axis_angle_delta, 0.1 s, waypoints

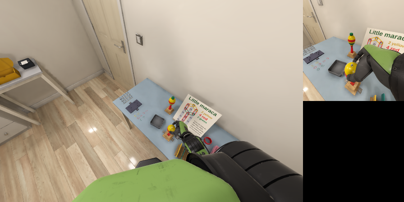R 333 -207 190, 33 43 -84, 79 -62 0, 31, tips 15 15 124, 15 76 125, 6 45 63, -10 43 55. Base. Head -12 55. Camera 121 -15 863, 56 -12 -82, -21 -98 0

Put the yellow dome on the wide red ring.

position: 0.0 0.0 -0.3; rotation: 0.60 0.57 0.56 0.2; gripper: 1.5; thumb: 0.1 1.3 -0.1; index: 0.1 -1.2 -0.2; middle: 0.0 -0.1 0.0; ring: 0.0 -0.1 0.1
base: 0.0 0.0 0.0
head: -0.9 0.1
